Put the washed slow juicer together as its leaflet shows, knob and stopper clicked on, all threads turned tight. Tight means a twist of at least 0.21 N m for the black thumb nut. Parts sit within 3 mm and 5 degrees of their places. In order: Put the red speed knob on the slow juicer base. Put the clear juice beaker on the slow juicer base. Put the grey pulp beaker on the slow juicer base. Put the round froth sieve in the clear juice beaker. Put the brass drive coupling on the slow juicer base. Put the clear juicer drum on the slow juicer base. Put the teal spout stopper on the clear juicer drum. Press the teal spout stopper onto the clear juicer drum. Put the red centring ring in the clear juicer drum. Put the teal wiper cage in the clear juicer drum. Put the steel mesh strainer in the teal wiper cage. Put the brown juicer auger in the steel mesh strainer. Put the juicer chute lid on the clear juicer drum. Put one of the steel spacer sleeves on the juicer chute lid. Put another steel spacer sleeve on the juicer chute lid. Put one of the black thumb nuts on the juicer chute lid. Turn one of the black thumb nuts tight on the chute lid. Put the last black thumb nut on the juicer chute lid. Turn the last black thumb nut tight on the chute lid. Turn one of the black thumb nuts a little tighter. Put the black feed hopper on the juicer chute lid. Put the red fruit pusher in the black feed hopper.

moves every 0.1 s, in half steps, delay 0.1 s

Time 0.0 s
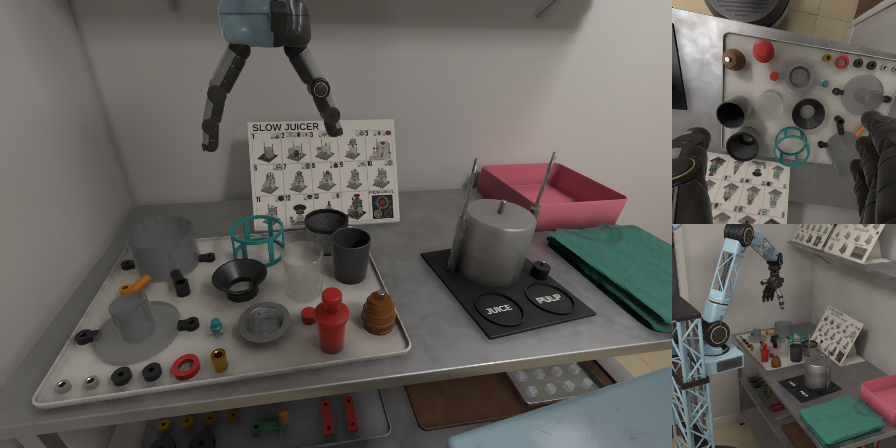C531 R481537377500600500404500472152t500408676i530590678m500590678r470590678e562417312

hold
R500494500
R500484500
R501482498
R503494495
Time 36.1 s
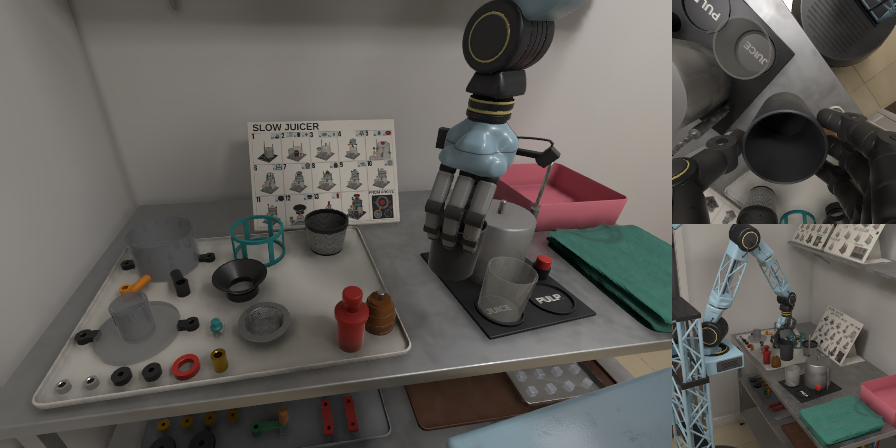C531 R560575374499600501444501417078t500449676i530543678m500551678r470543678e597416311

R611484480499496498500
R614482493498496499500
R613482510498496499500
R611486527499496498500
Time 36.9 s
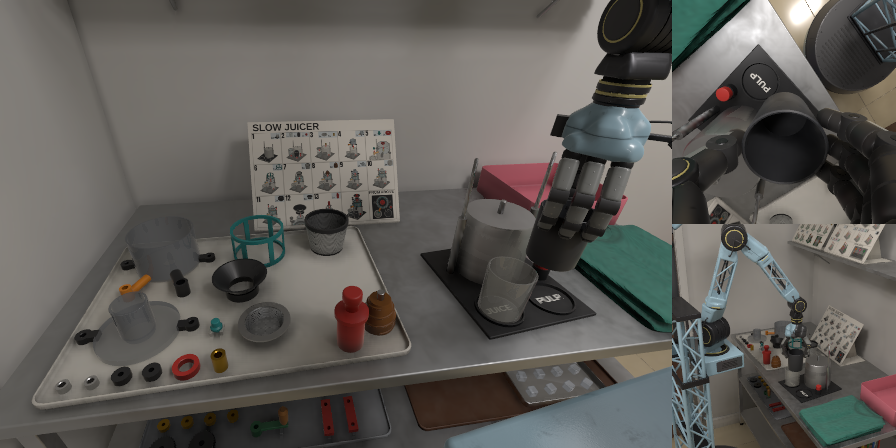C531 R604570377499600500449499414078t500449676i530543678m500551678r470543678e608414301

R554588531
R530596519
R513588509
R504568505
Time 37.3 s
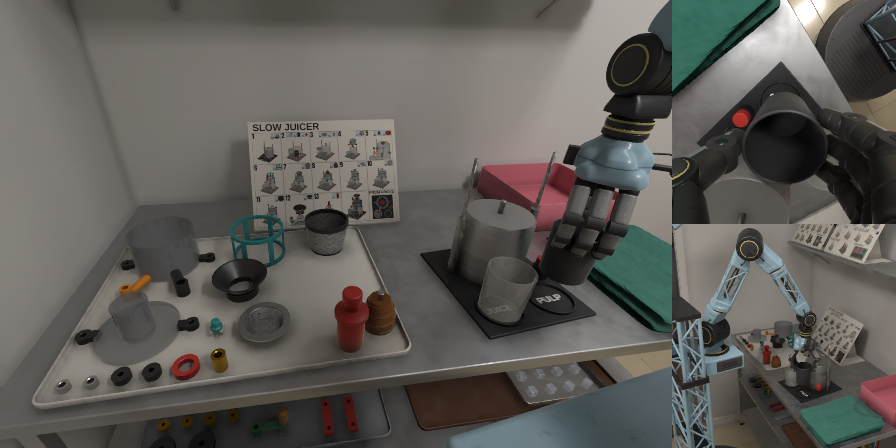C531 R616586383499600499450499413078t500449676i530543678m500551678r470543678e622423316

R499548502
R498528501
R498512499
R498502499502498499500
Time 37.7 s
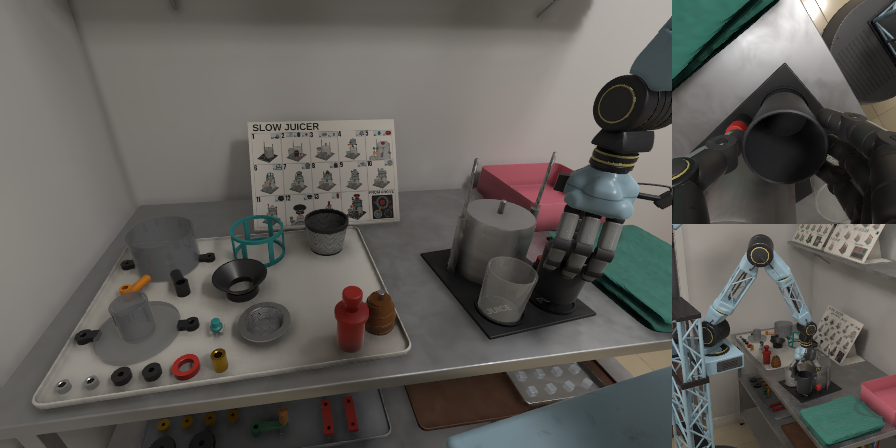C531 R617597384500600500450499413078t500449676i530543678m500551678r470543678e625428325

hold
hold
R501508502
R501514502498500501500
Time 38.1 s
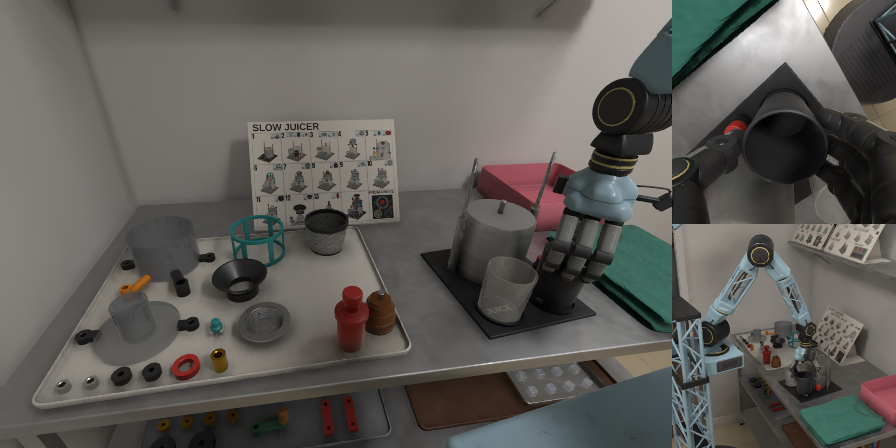C531 R617598384500600500451500413078t500449676i530543678m500551678r470543678e624428325

R501518502
R502514499
R500512500
R500510500
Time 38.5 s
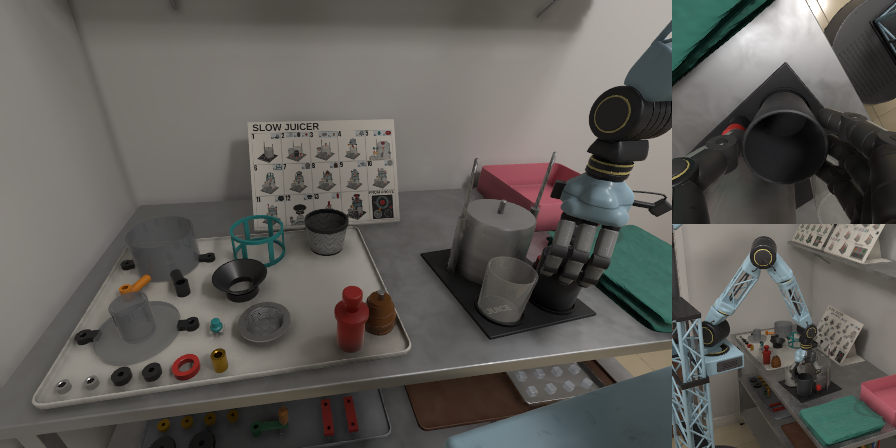C531 R617601384500600499451499413078t500449676i530543678m500551678r470543678e625430328

hold
hold
hold
hold
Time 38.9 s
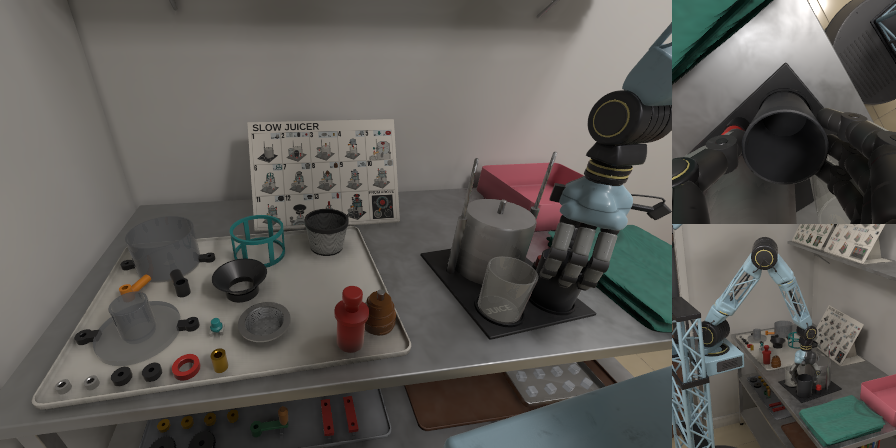C531 R617602384500600499451499413078t500449676i530543678m500551678r470543678e626431329

Rt500508500i500498500m500492500r500498500
R498498501t500503500i500499500m500497500r500499500
Rt500499500i500501500m500501500r500501500
hold
Rt500499500i500501500m500501500r500501500
Rt500499500i500502500m500501500r500501500
Rt500497500i500503500m500503500r500503500
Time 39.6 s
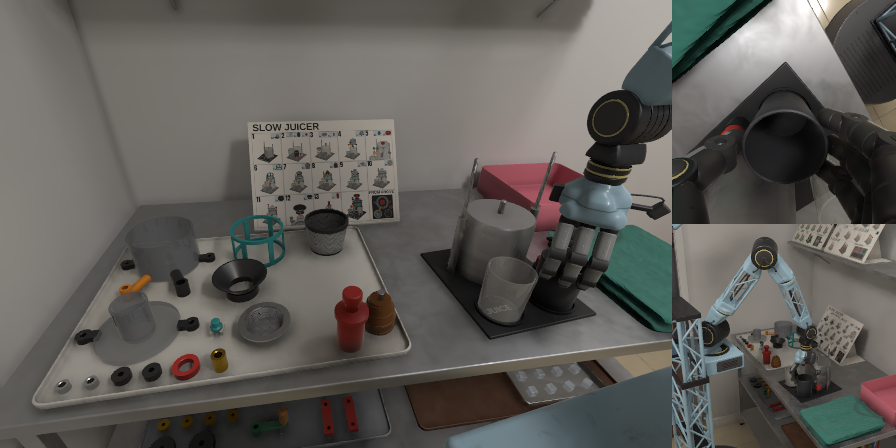C531 R617602384500600499451499413082t500448676i530544678m500552678r470544678e625431329

R500494500t500493500i500509500m500506500r500509500
R500480500t500493500i500511500m500506500r500512500
R495460497t500496500m500504500r500509500
R478436494500502500500t500499500m500501500
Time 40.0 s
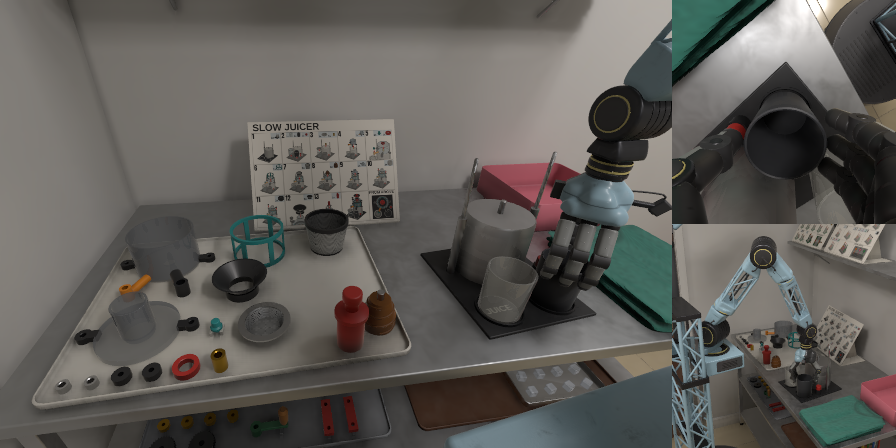C531 R617599384500600500451500413093t500442676i530553678m500558678r470553678e625430328

R454424492500504500500t500499500i500503500m500501500r500503500
R426424489498506501500t500495500i500506500m500504500r500506500
R409434488498510501500t500492500i500509500m500507500r500509500
R399444487498514501500t500492500i500508500m500507500r500508500
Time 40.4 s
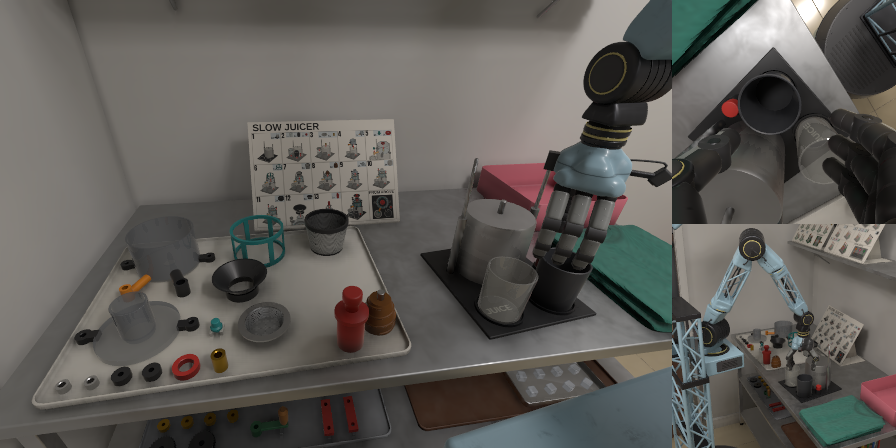C531 R606585382500600500448500415098t500439676i530559678m500561678r470559678e618422317

R392452484500518500500m500504500
R387464482501520502500
R385476482501520502500
R384488485499522502500r500501500
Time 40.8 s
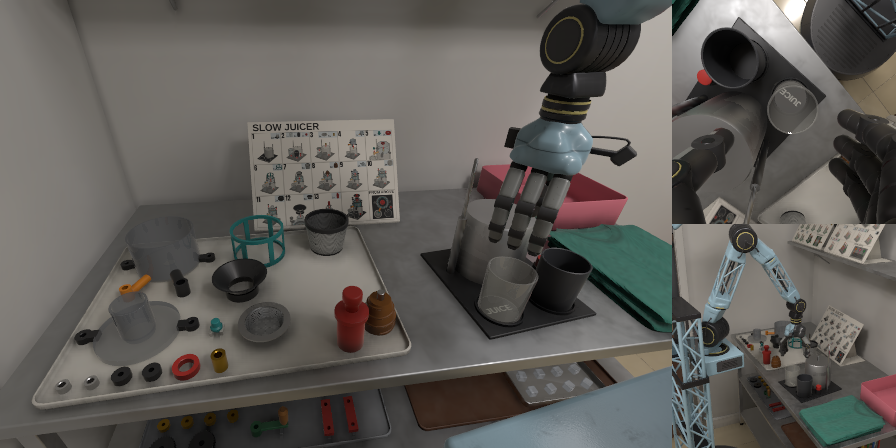C531 R584576379500600500438500422109t500433676i530565678m500566678r470565678e604416310

R382496485499522502500
R381506483499522502500
R383514483498520501500
R390520485500520500500e468512540
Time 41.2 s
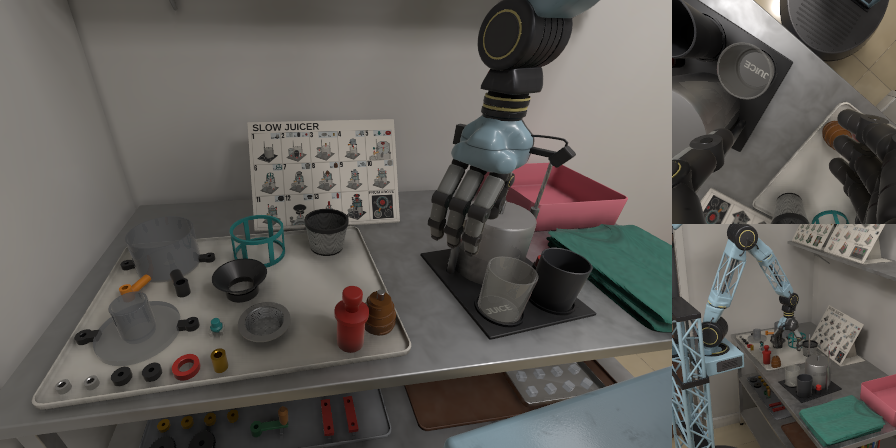C531 R561575376500600500426500433109t500433676i530565678m500566678r470565678e594415311

R394522486501520502500
R398524485501520502500
R396528485501520502500
R397534487501520502500
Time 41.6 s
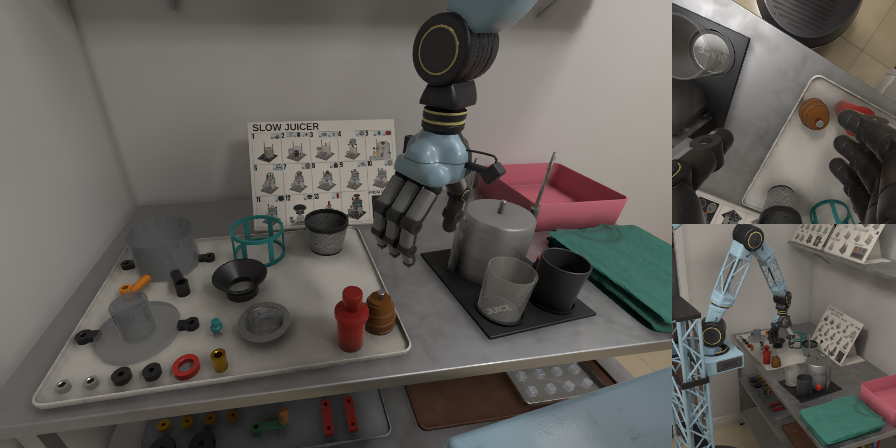C531 R539580373501600500417501444109t500433676i530565678m500566678r470565678e586418319

R399536487501520502500
R401536486501518502500
R400538484501518502500
R398540485501520502500
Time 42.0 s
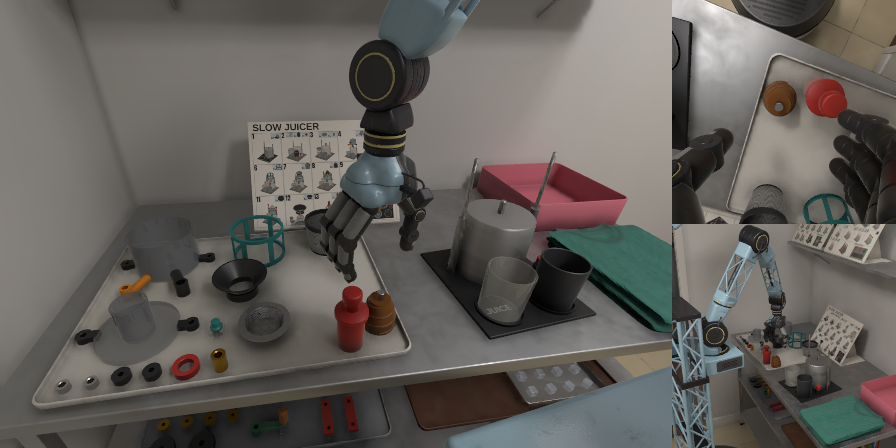C531 R519587370500600500410500456109t500433676i530565678m500566678r470565678e573423328

R398544483501520502500
R394546484500520500500
R392546484500520500500
R394548486501516502500
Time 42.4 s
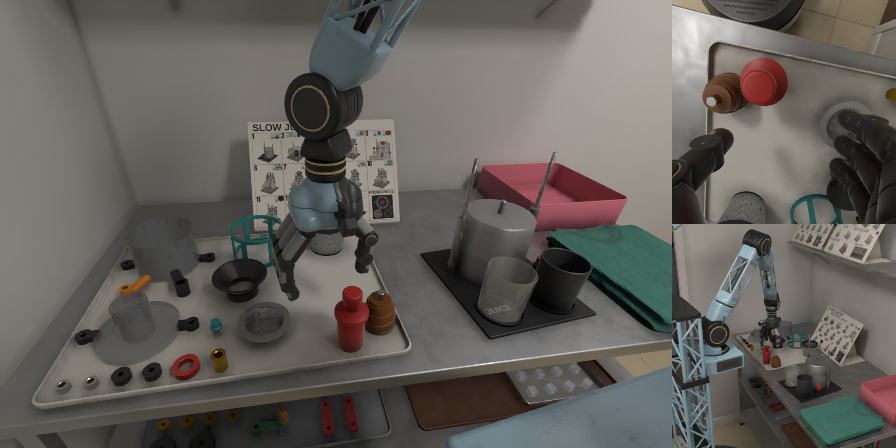C531 R497597367501600499405501470109t500433676i530565678m500566678r470565678e557430335

R398550485501512502500
R407550486502508501500
R422548488502506501500
R446542492
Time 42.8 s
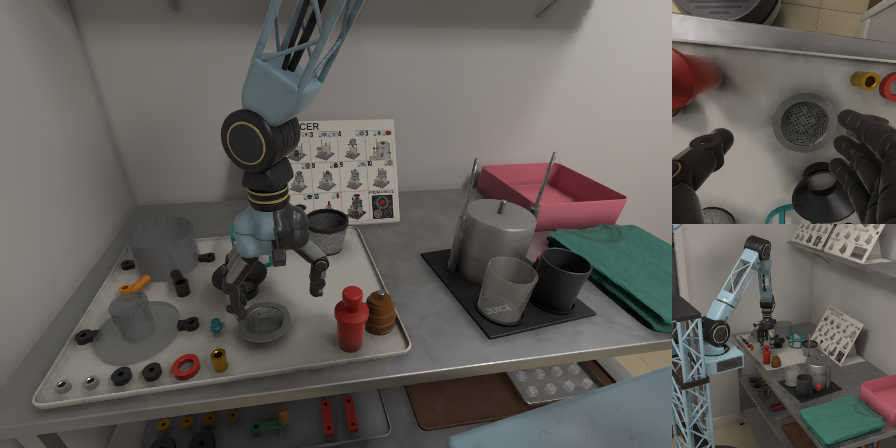C531 R477607364501600500402501478109t500433676i530565678m500566678r470565678e538440339

R472532495
R489522499
hold
R500502500
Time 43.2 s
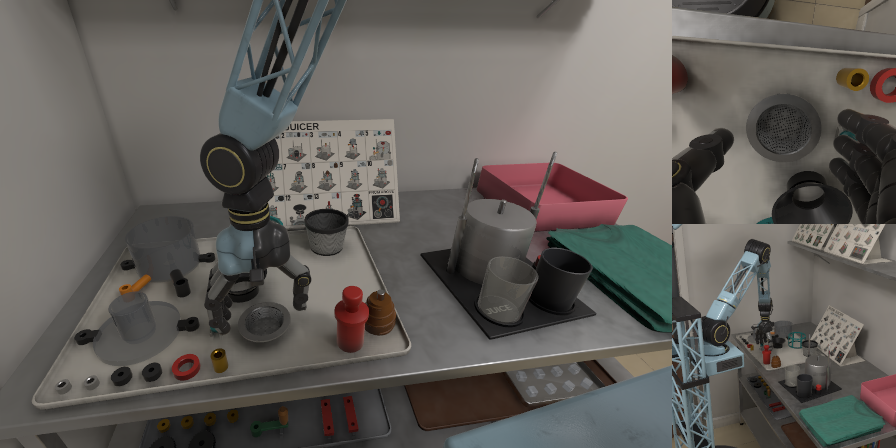C531 R472613363501600500402501479109t500433676i530565678m500566678r470565678e530446341

hold
hold
R500510500
R502520499
R502528499498500501500
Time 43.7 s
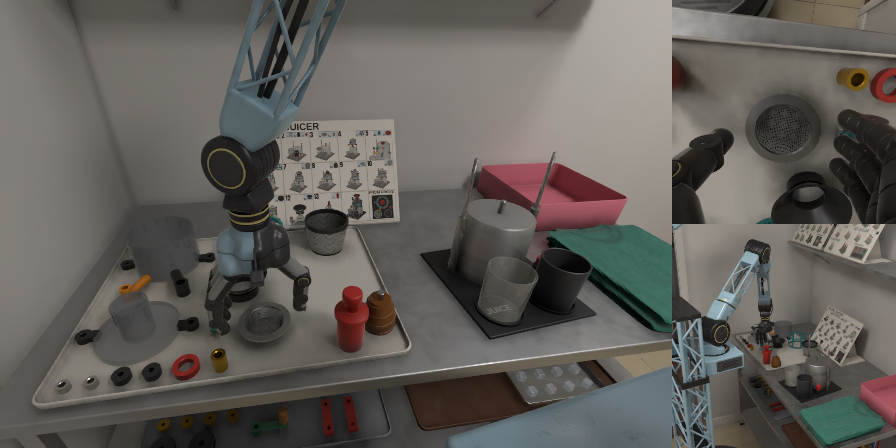C531 R472614363500600500402500479109t500433676i530565678m500566678r470565678e530446341

R500528500t500502500i500498500m500499500r500498500
R501524502t500505500i500495500m500495500r500495500
R500516500t500509500i500491500m500492500r500491500
R500508500t500511500i500489500m500489500r500489500
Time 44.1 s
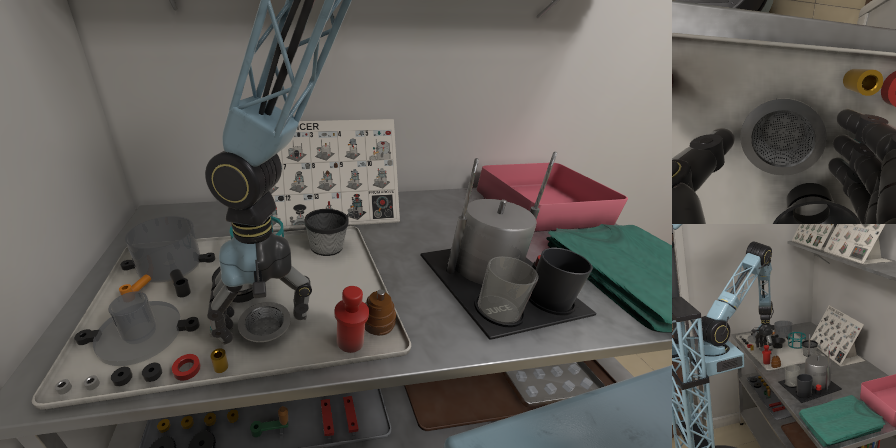C531 R472619363500600499402500479107t500434676i530563678m500564678r470564678e527450343

Ri500495500m500490500r500495500
Rt500506500i500495500m500495500r500495500
Rt500495500i500499500m500499500r500499500
Rt500498500i500498500m500498500r500498500
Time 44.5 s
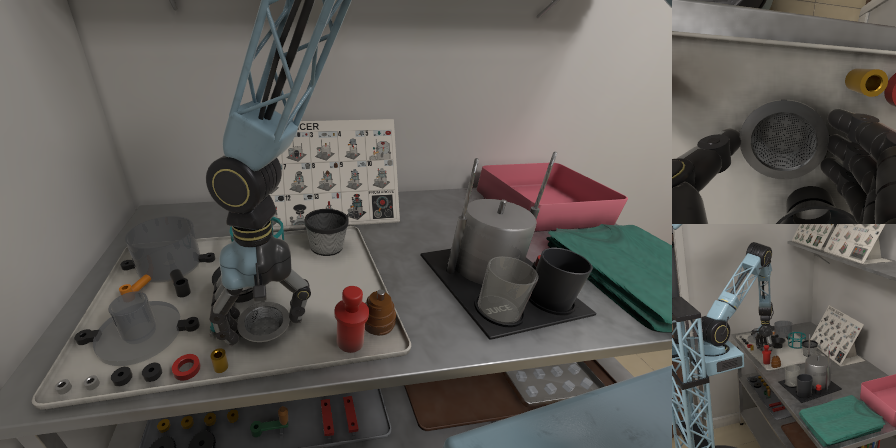C531 R472620363500600499402500479092t500442676i530554678m500557678r470555678e527451344

Rt500502500i500497500m500496500r500497500
Rt500505500
Rt500508500i500494500m500493500r500494500
Rt500508500m500492500
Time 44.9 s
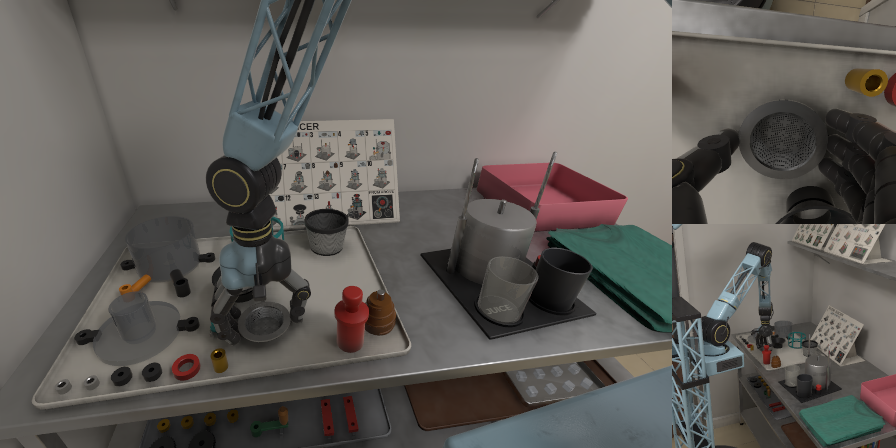C531 R472620363500600499402500479092t500441676i530551678m500556678r470552678e527451344

R502492499i500495500m500491500r500495500
R502480499t500508500i500496500m500490500r500496500
R502460501
R505442503
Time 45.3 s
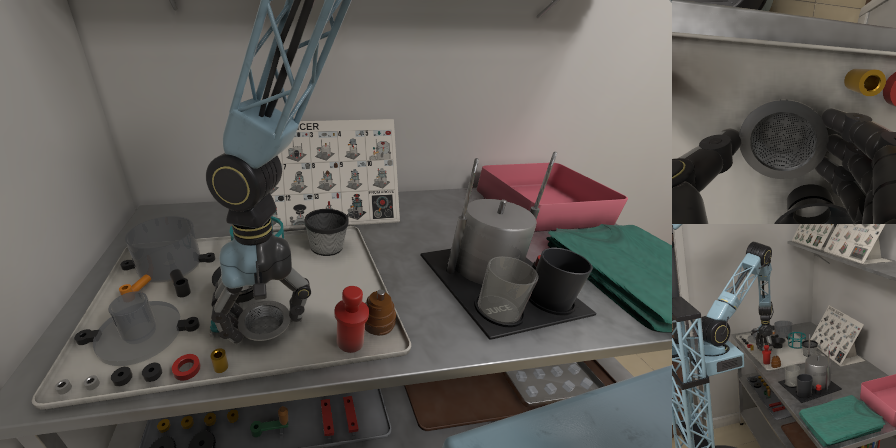C531 R472619363500600499402500479090t500442676i530547678m500555678r470548678e528450343

R519428509500502500500i500498500
R541420520500504500500
R565426532500506500500
R584444541500508500500
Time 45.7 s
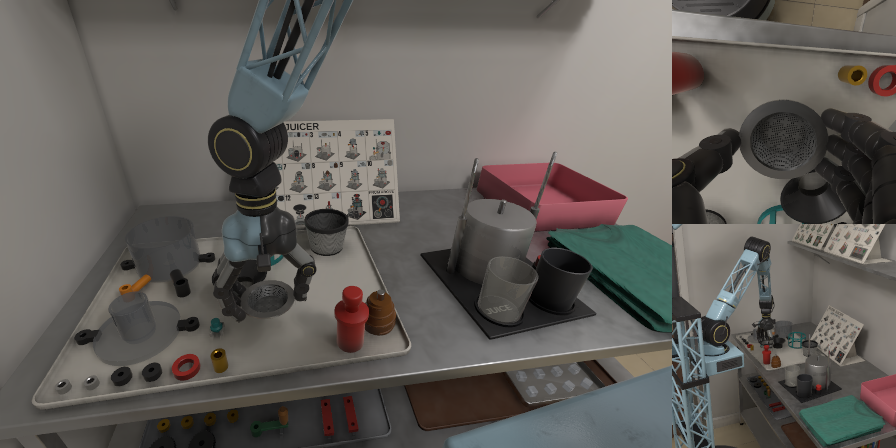C531 R476605365500600500402500480090t500442676i530547678m500555678r470547678e537441339

R598466545498512499500
R602480546498516499500
R606486539499516498500
R610488530500516500500
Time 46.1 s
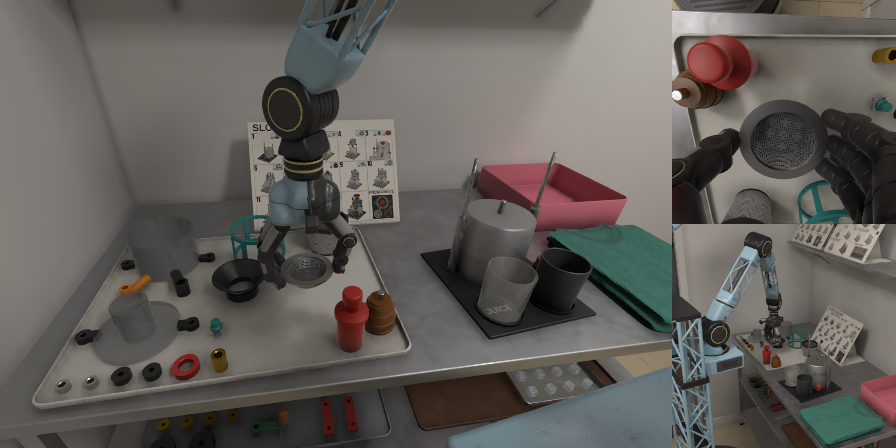C531 R494597374499600499401499488090t500442676i530547678m500555678r470547678e552434338

R612488521500516500500
R615488518499516498500
R613488512499516498500
R614488506499516498500
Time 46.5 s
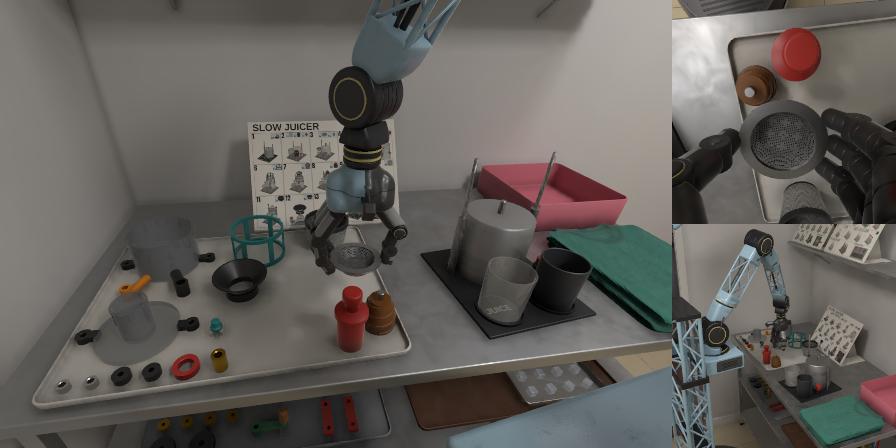C531 R517594379499600500400499499090t500442676i530547678m500555678r470547678e565429335

R615488501499516498500
R614486499499516498500
R613486496499516498500
R612488494500516500500
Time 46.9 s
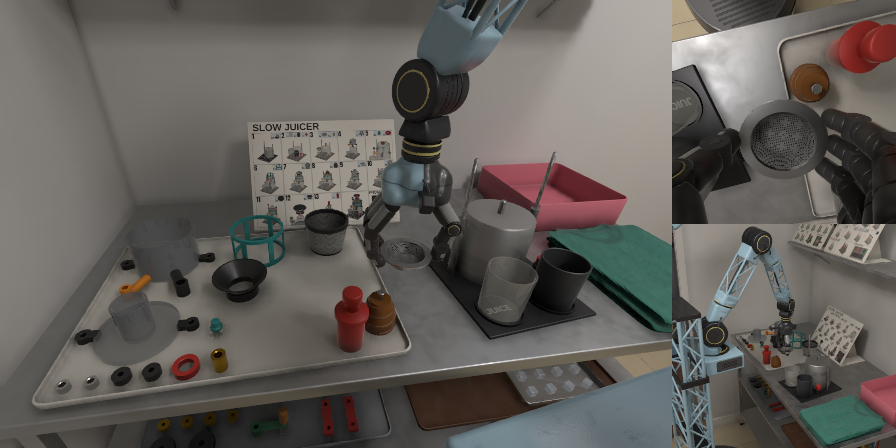C531 R540592379500600500401500510090t500442676i530547678m500555678r470547678e576424330

R613488489500516500500
R613488489499516498500
R611488490499514498500
R607490491499510498500
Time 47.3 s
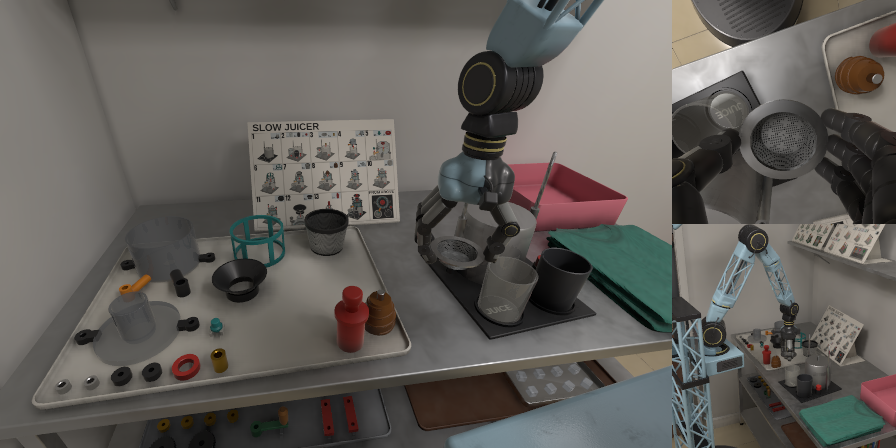C531 R563589377499600500402499521090t500442676i530547678m500555678r470547678e587420324

R595492492499508498500
R577496493
R554500493
R534504497
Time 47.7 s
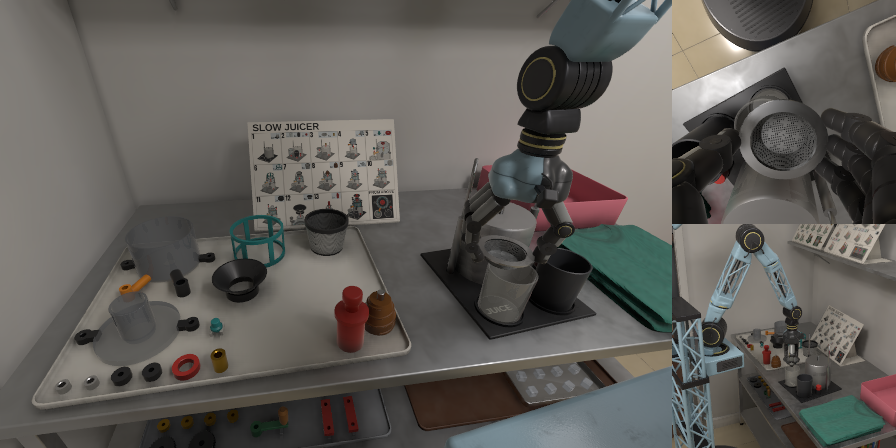C531 R582588376500600500404500527090t500442676i530547678m500555678r470547678e595418319

R518510499
R506518500
R500518500
hold
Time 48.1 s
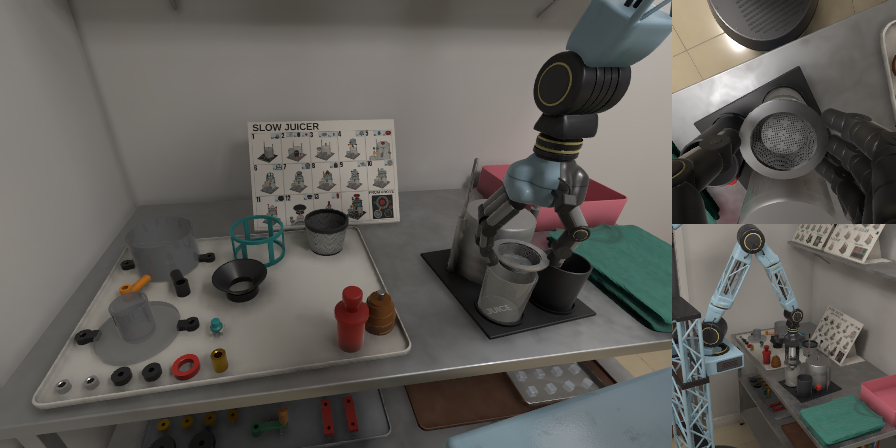C531 R587590375500600499404500527090t500442676i530547678m500555678r470547678e597419320

hold
hold
R501504502
R499510502
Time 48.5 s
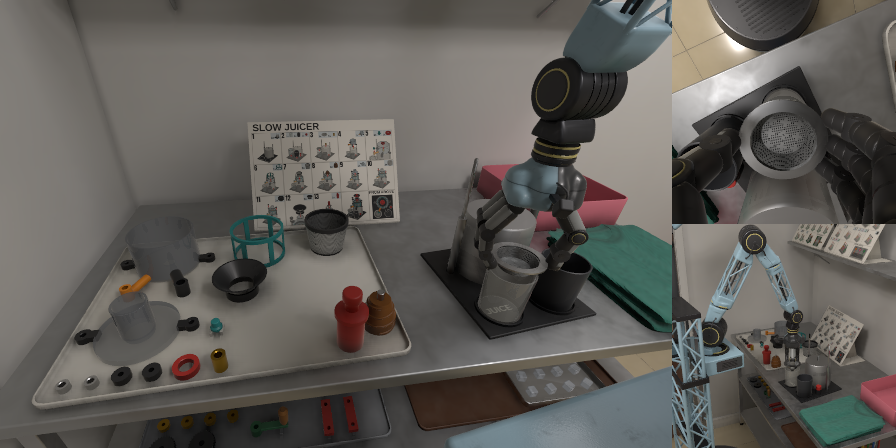C531 R587591375500600500404500527090t500442676i530547678m500555678r470547678e597420321

R499516502
R500520500
R500520500
R500520500
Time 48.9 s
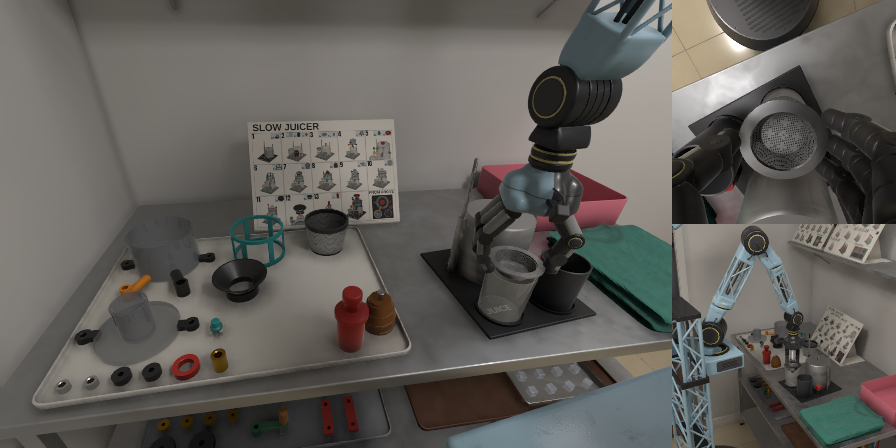C531 R587594376500600499404500527090t500442676i530547678m500555678r470547678e597421325

R500518500
R500514500
R500508500
hold
